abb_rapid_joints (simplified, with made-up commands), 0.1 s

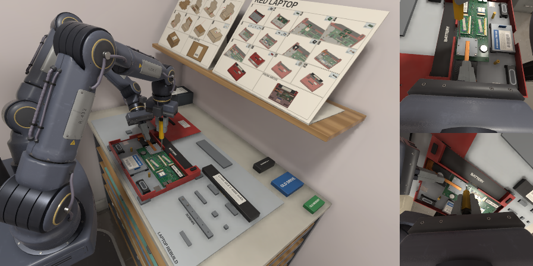R joints -46 45 -22 81 -2 66 -8, 474 25 139, 0 0 -100, 62 -78 0, 16. L joints 11 37 2 106 34 47 -125, 449 113 49, 0 -71 -70, -100 -1 0, 0. Torso joints 457. Base. Camera 134 -632 620, 53 64 -55, 81 -58 10
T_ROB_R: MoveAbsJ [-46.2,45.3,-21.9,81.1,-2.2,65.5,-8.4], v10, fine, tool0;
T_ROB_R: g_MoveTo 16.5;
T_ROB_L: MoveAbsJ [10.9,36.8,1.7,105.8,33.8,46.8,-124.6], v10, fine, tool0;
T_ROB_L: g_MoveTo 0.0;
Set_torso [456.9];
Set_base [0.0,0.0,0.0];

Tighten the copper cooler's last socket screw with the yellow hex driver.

T_ROB_R: MoveAbsJ [-51.3,47.2,-30.7,81.3,4.7,65.3,17.0], v400, fine, tool0;
T_ROB_R: g_MoveTo 0.1;
T_ROB_L: MoveAbsJ [10.9,37.2,1.7,105.8,33.7,46.3,-124.7], v20, fine, tool0;
Set_base [0.0,-0.1,0.0];
